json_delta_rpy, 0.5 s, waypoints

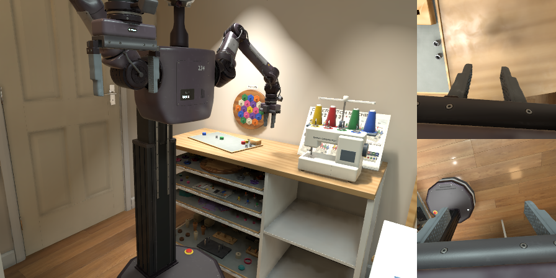R 399 -433 1201, 0 0 -100, 0 -100 0, 110. L 74 650 929, 0 0 -100, 98 -18 0, 41. Base. Camera 905 -739 1251, -66 71 -25, 73 69 3

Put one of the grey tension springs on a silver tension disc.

{"right": {"position": {"x": 0.1, "y": 0.5, "z": 0.1}, "rotation": {"roll": 0.0, "pitch": -0.1, "yaw": 0.0}}, "left": {"position": {"x": -125.6, "y": 20.1, "z": -110.1}, "rotation": {"roll": 0.2, "pitch": 0.1, "yaw": 0.0}}}
